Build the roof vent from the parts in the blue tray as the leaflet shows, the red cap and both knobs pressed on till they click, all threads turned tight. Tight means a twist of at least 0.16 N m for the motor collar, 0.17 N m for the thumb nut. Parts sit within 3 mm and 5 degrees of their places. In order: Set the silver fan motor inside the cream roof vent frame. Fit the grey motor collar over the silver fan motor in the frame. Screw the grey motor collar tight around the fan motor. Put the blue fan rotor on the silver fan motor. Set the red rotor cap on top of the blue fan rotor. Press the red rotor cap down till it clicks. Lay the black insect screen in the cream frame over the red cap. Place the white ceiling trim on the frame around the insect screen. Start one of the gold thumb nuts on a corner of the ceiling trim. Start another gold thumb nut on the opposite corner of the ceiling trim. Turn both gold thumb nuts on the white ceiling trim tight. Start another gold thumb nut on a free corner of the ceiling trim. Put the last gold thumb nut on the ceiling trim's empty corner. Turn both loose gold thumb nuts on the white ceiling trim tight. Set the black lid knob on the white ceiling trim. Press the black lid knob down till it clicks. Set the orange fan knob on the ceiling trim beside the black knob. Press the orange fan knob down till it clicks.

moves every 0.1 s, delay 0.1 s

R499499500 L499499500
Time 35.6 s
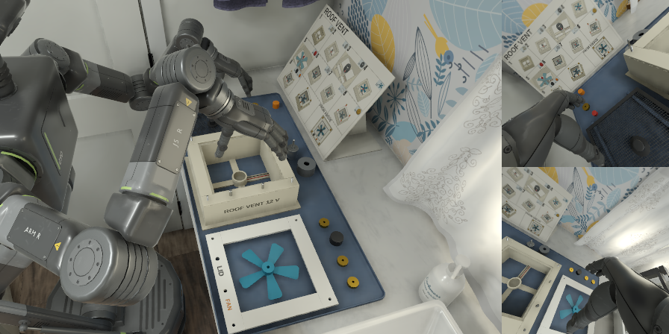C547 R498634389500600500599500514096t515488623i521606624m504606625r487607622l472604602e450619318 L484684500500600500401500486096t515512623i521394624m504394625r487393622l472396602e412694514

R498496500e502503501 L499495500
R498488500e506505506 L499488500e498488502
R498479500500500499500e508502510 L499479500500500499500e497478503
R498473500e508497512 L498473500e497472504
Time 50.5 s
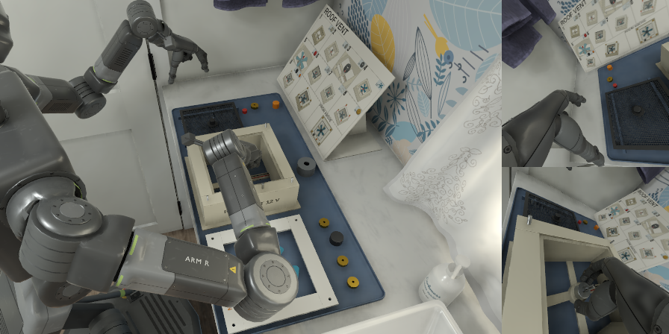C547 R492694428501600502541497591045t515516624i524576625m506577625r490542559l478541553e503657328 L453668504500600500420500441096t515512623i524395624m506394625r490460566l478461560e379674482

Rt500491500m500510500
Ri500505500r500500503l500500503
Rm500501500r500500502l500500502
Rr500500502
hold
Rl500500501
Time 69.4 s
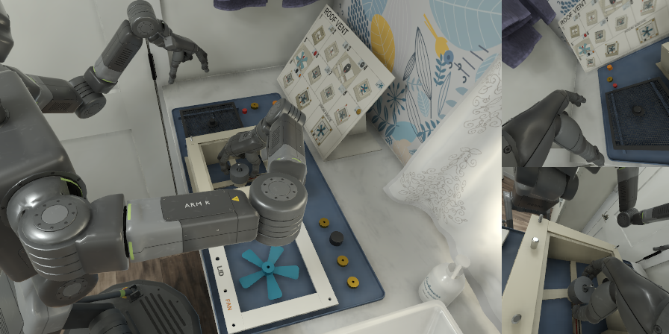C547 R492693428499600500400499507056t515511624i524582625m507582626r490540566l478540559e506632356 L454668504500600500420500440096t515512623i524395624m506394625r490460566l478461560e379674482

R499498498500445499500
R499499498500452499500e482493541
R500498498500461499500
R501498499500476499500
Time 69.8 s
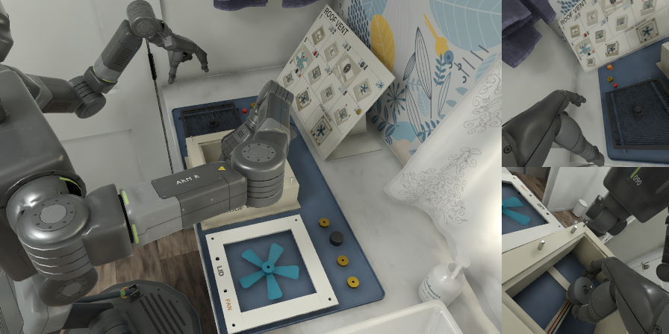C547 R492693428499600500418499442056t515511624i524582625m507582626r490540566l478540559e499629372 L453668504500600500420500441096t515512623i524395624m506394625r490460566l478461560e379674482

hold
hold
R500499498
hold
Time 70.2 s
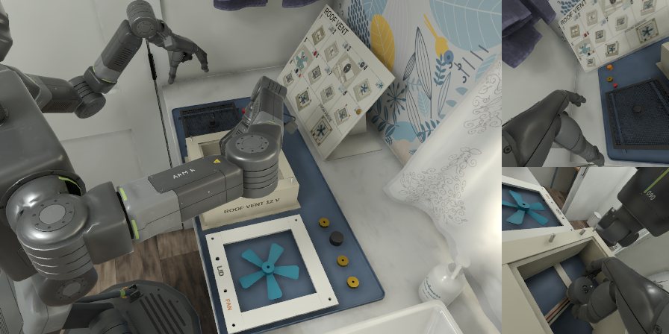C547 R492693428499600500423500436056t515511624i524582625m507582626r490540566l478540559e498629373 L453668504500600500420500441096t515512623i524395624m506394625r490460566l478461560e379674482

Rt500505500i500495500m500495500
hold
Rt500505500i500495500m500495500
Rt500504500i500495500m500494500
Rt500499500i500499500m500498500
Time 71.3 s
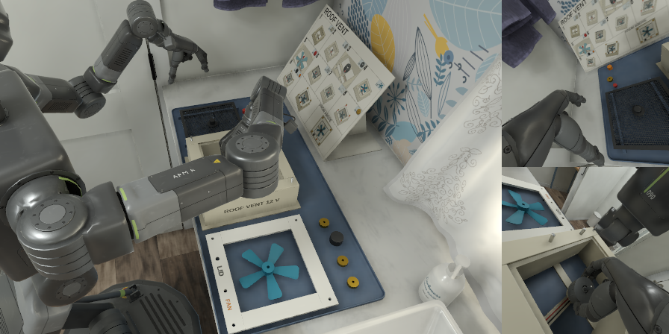C547 R492693428499600500423500436044t515518624i524576625m506576625r490540562l479540556e498629373 L453668504500600500420500440096t515512623i524395624m506394625r490460566l478461560e379674482

Rr500500497l500500498
hold
Rm500490497r500501497l500501498
R500499499500508500500
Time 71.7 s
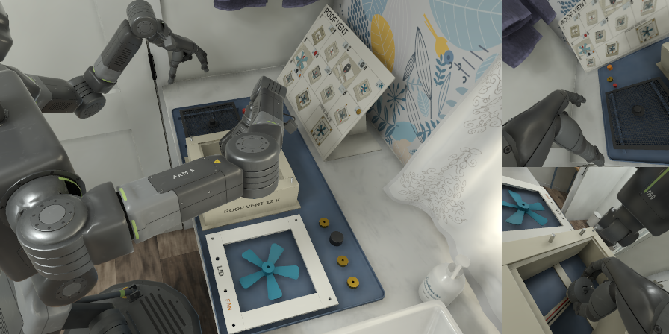C547 R492693428499600500423500436043t515517624i523576626m506575626r490540559l479540554e498629373 L453668504500600500420500441096t515512623i524395624m506394625r490460566l478461560e379674482

R500499499500523500500
R500500498500539500500r499501499l500501498e515502472
R500500498500551500500
R500500498500557500500e520500450
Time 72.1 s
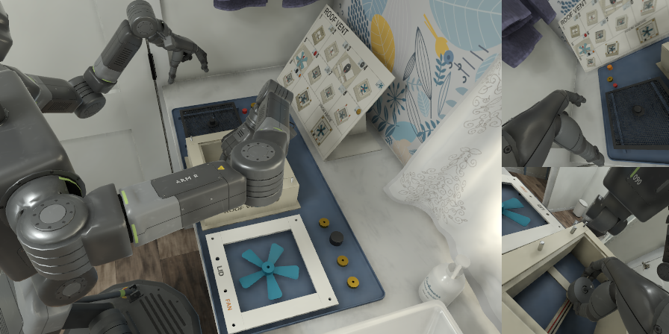C547 R492693428500600500405500469043t514517624i524576626m506575625r490541557l478541552e504630363 L453668504500600500420500440096t515512623i524395624m506394625r490460566l478461560e380675482

R500500498501560500500t502519496i499490498r500501499
R500500498501560500500e514494445
R500500498500559500500
R500500498500554500500
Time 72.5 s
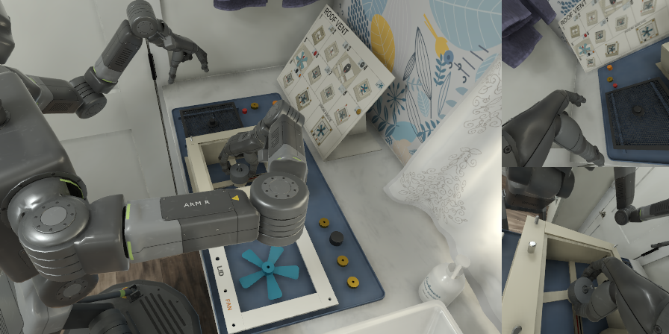C547 R492693428500600500413500550043t514517624i524576625m506575625r490542556l478542551e510627342 L453668504500600500420500440096t515512623i524395624m506394625r490460566l478461560e380675482

R500500498501545500500e502480471
R499499498501537500500e500471485 Le500500499
R500500498500534499500
R499500498500531499500
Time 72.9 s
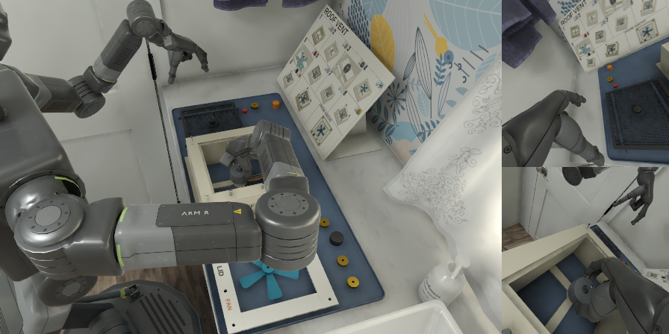C547 R492693428500600500458500591043t514517624i524576625m506575625r490542556l478542551e510617334 L454668504500600500420500440096t515512623i524395624m506394625r490460566l478461560e379675482

R499499498500528500500e497476503
R499500498500526500500e500498497
R499500498500526500500
R499500498499529499500t504519496r500501499
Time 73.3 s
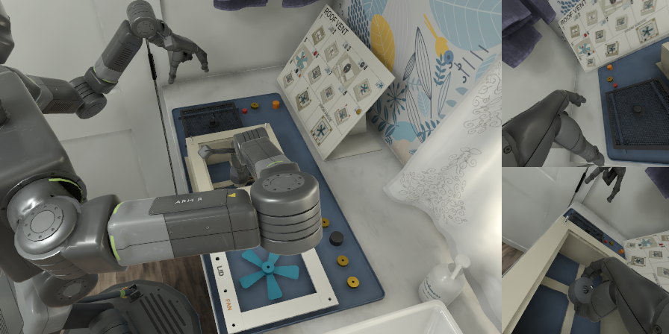C547 R492693427499600500497500600043t513518624i524576625m506576625r490542556l478542551e510613333 L454668504500600500420500441096t515512623i524395624m506394625r490460566l478461560e380674482

R499500498499535499500
R499500499500541499500
R499500499500548499500
R499500499499555499500e497515539
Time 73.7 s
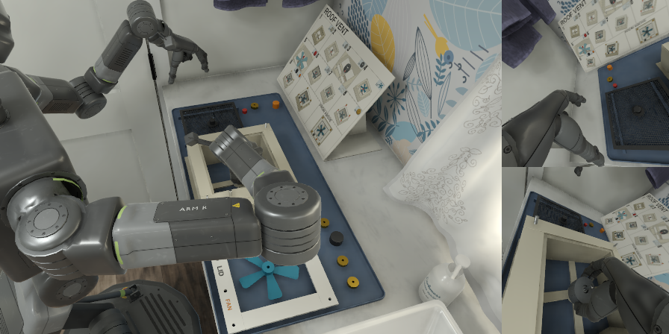C547 R492693427499600500546500589043t514518624i524576625m506576625r490543556l478542551e510620337 L454668504500600500420500441096t515512623i524395624m506394625r490460566l478461560e380675482

R499500500499559500500
R499499500499561499500
R499499500499561499500e486515552
R499500499499561499500e483506551
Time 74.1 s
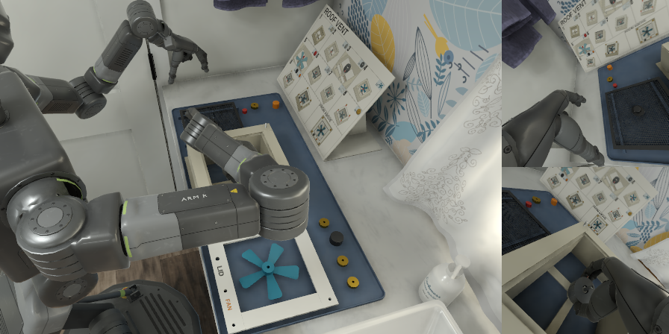C547 R492693427499600501596501527043t514518624i524576625m506575625r490543556l478542551e506626356 L453668504500600500420500440096t515512623i524395624m506394625r490460566l478461560e380675482

R499500499499561500500e480489550
R499499499499561500500e479487545
R499499499498560500500e479487538
R499499499498559500500e479486534
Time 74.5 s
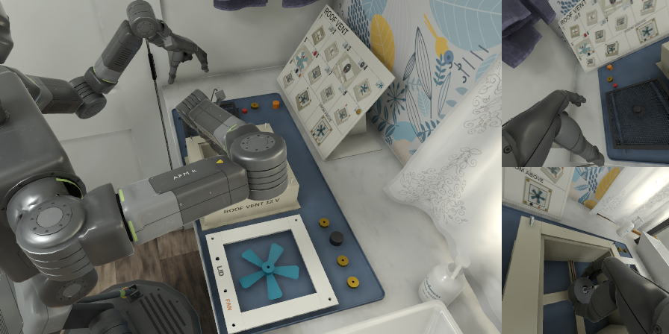C547 R492693427500600501583501445043t514518624i524576625m506575625r490543556l478542551e499622374 L453668504500600500420500440096t515512623i524395624m506394625r490460566l478461560e380674482

R496501500498549501500e477469532
R495501499499531501500e468447532
R500498499501518500500e468450527
R501498499501512499500t501517497i498488498
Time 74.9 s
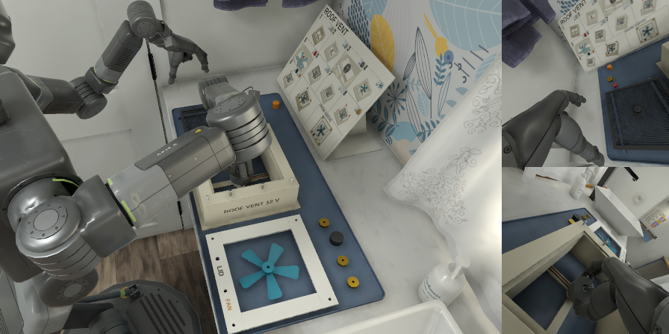C547 R492693427500600499539500408043t517518624i524577625m506575625r490543556l478542551e487605386 L454668504500600500420500441096t515512623i524395624m506394625r490460566l478461560e380674482

R501499499500510500500e490493508
R501499499500510501500e489493509
R501499499500510500500e487491509
R500499499500510500500e487493510
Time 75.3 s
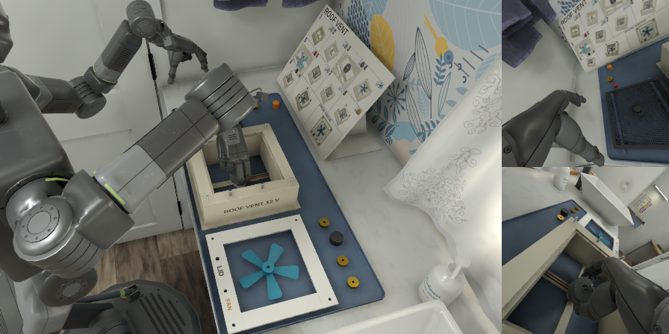C547 R492693428500600500524500403043t515518624i523576625m506575625r490543556l478542551e483602389 L453668504500600500420500440096t515512623i524395624m506394625r490460566l478461560e380674482

R500499499500507500500
hold
hold
Rt502516498i499490499m501492498
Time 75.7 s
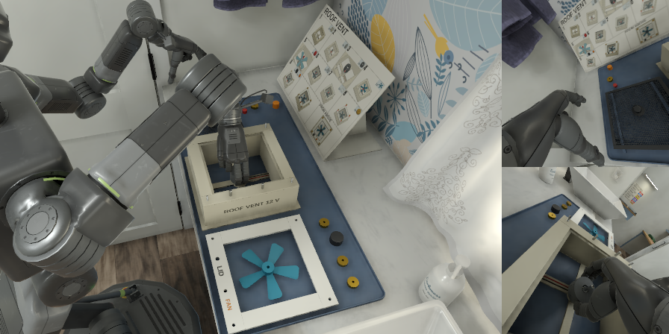C547 R492693428500600500516500401043t515518624i523576625m506575625r490543556l478542551e481601390 L453668504500600500420500440096t515512623i524395624m506394625r490460566l478461560e380674482

Rt501507499i500496499m500497499
Rt500499500i500501500m500501500
Ri500501500
Rt500498500i500501500m500501500
Rt500498500i500502500m500502500
Rt500495500i500504500m500505500r500500501
Rt500496500i500504500m500505500r500499502l500499501
Ri500502500r500498506l500498505
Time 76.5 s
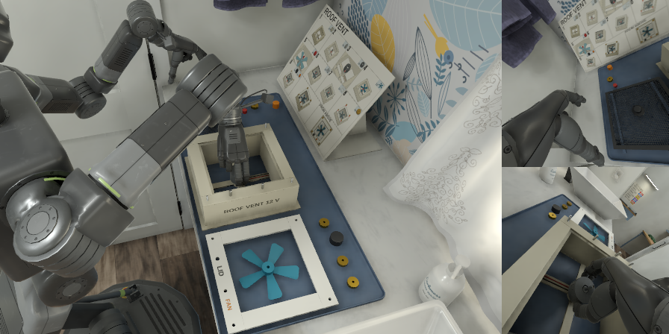C547 R492693428500600500516500401053t515513624i524581625m506581625r490543556l478541551e481601390 L453668504500600500420500440096t515512623i524395624m506394625r490460566l478461560e380674482

Rm501501500r500499504l500499504
R500499499500499500500
R500499499500487500500r500498504l501498503e503499496
R499499498500472500500l501498503e509499491
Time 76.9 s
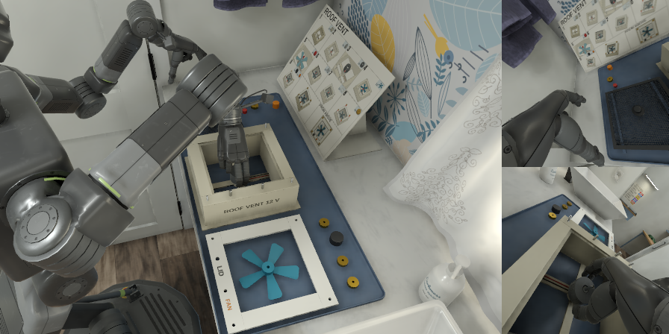C547 R492693428500600500518500402056t515511624i524582625m506583625r490541561l478540555e481601390 L453668504500600500420500440096t515512623i524395624m506394625r490460566l478461560e380674482

R499499497500458500500e520503481
R499499498500448500500r500500502l500500501e530512472
R499500499501442500500l500501501e536522465
R499500499501441500500r500501501e536527460
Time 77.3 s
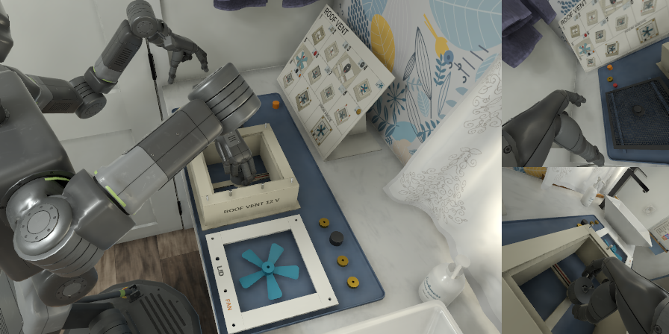C547 R492694427499600499572500431056t515511624i524582625m507583625r490539565l479538558e492605380 L453668504500600500420500441096t515512623i524395624m506394625r490460566l478461560e380674482

R500499499501441500500r500501501l500501501e532522457
R501498499501441499500e526512456
R500498499501441499500
R499499499501441500500e516491454
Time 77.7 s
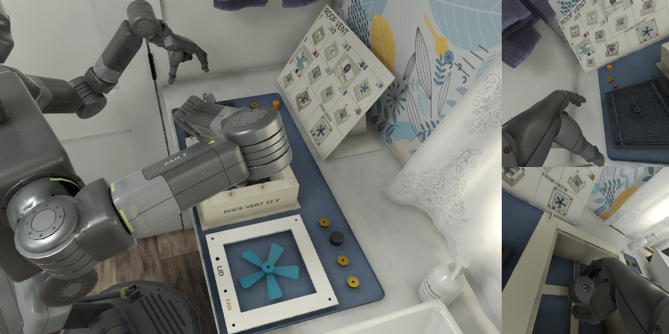C547 R492693427500600500600500508056t515511624i524582625m507583625r490540566l478539559e503610362 L454668504500600500420500441096t515512623i524395624m506394625r490460566l478461560e380674482

R500499499501441500500
R501499498500441500500e510488452
R501500497500442500500e505487460
R501500498500443500500e499477474
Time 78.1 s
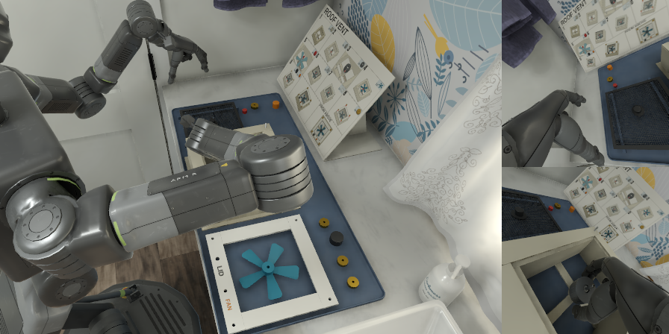C547 R491693427500600499561501579056t515511624i524582625m507583625r490540566l478539559e508605344 L453668504500600500420500440096t515512623i524395624m506394625r490460566l478461560e379675482

R501499499501457500500
R501498500501475501500
R501498500501487501500
R501499500501491500500
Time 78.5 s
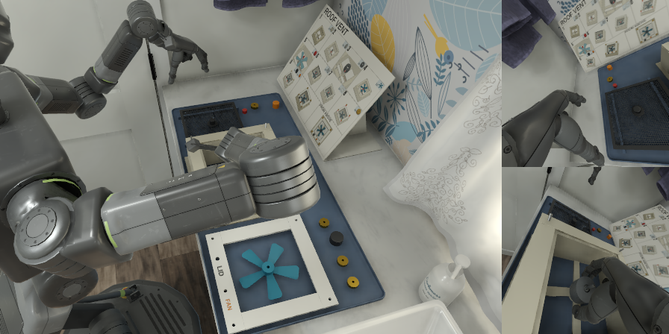C547 R491694427500600500513500599056t515511624i524582625m507583625r490540566l478539559e506598342 L454668504500600500420500440096t515512623i524395624m506394625r490460566l478461560e380675482

R500499499500492500500
R500499499500492500500
R500499499500492500500
R500499499500492500500e491485514
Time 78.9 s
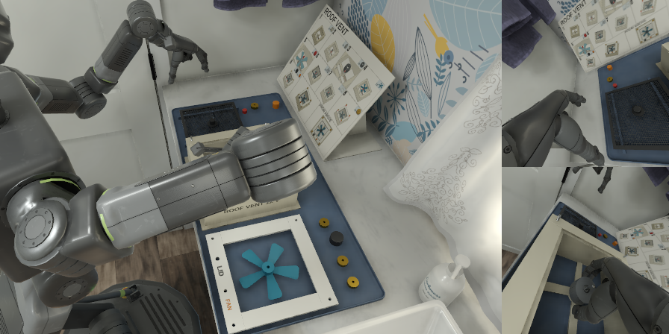C547 R492693427500600500501500600056t515511624i524582625m507583625r490540566l478539559e503592346 L454668504500600500420500441096t515512623i524395624m506394625r490460566l478461560e380675482

R500499499500492500500e495493509
R500499500500491500500e503505497
R499500500500491500500
R499499499500491500500
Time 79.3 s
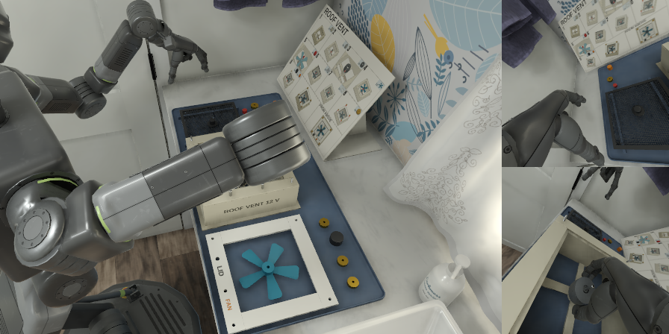C547 R492693427500600500489500599056t515511624i524582625m507583625r490540566l478539559e504594346 L453668504500600500420500441096t515512623i524395624m506394625r490460566l478461560e380674482

R500499498500491500500
R500499498500488500500e512535479
R499499499500480500500e513552476
R499499499500472500500e510559481
